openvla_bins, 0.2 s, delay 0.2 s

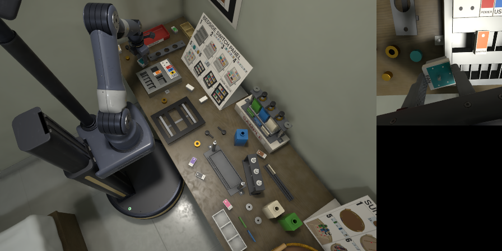R -252 -364 1283, 2 41 91, 71 63 -30, 44. Base. Camera 1122, -3 -41 -91

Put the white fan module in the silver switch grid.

139 132 127 127 104 72 78 128 128 128
